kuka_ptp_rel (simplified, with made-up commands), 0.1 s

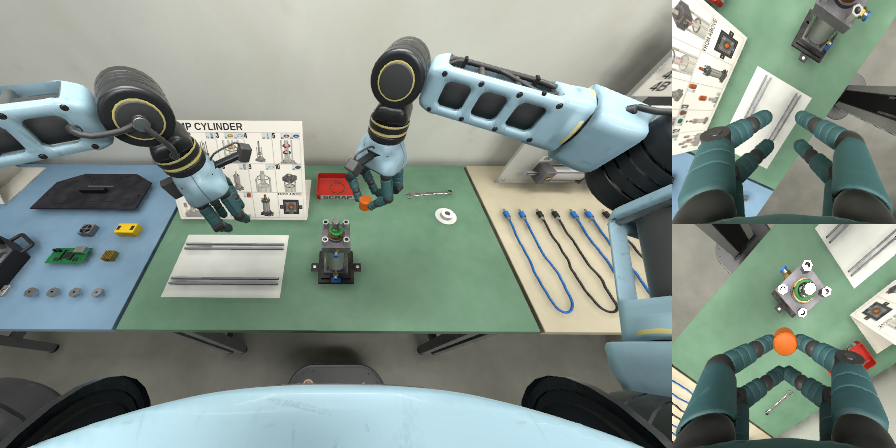R joints 98 31 -87 99 102 -94 20, 446 -72 271, -6 5 -100, 67 75 0, 15, tips 19 -15 129, 19 17 131, -19 4 125, -19 -5 125. L joints 132 61 -123 124 -71 76 -95, 402 201 265, 7 -12 -99, -87 -49 0, 23, tips 18 19 131, 19 -20 131, -19 -19 131, -19 19 131. Torso joints 780. Base. Head 0 54. Camera 127 1 620, 58 0 -81, 0 -100 0

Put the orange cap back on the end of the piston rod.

R: PTP_REL {A1 -0.35, A2 -1.65, A3 -0.01, A4 -0.34, A5 -0.40, A6 0.45, A7 1.64}
R: GRIP(0.7)
L: PTP_REL {A1 0.01, A2 -0.03, A3 0.01, A4 0.02, A5 0.00, A6 -0.01, A7 0.05}
L: GRIP(23.0)
